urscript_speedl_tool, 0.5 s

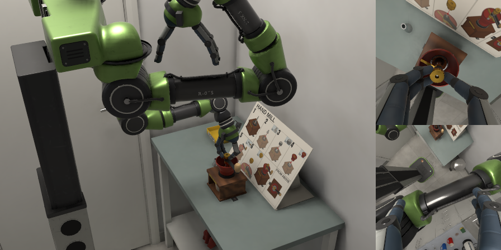R -20 478 1064, 5 100 3, 98 -4 -18, 126, tips 0 -75 146, 12 74 147, -12 74 147. L 122 1141 1545, -5 100 4, 73 6 -68, 16, tips 0 17 144, 12 -17 146, -12 -16 146. Base. Camera 2103, -2 54 84, 100 4 0

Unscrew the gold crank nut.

speedl(in_tool([0.000, 0.000, 0.000, 0.00, 0.00, 0.00]), a=5) # right
rq_move(0) # right
set_thumb([0.000, 0.000, 0.000]) # right
set_index([0.000, 0.000, 0.000]) # right
set_middle([0.000, 0.000, 0.000]) # right
speedl(in_tool([0.004, 0.001, -0.002, -0.01, -0.06, -1.22]), a=5) # left
rq_move(252) # left
set_thumb([0.000, 0.000, 0.000]) # left
set_index([0.000, 0.000, 0.000]) # left
set_middle([0.000, 0.000, 0.000]) # left
set_base([0.000, 0.000, 0.000])
